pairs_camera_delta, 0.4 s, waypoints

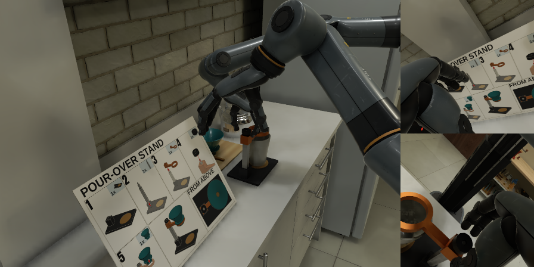R 146 -17 1017, 4 89 45, 92 14 -36, 43, tips 17 17 124, 26 76 125, 6 77 125, -15 76 121. L 71 -18 655, 5 89 45, 97 6 -23, 96, tips 17 13 122, 29 -106 123, 6 -107 125, -18 -107 121. Base. Camera 1466, -5 -89 -45

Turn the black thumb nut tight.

R: position x=+0 y=+0 z=+1 grip=-8 thumb thumb_x=+0 thumb_y=+6 thumb_z=+0 index index_x=-1 index_y=-6 index_z=+0 middle middle_x=+0 middle_y=-6 middle_z=+0 ring ring_x=+1 ring_y=-6 ring_z=+0 | L: position x=+0 y=-1 z=+0 | base forward=+0 left=+0 turn_left=+0.0
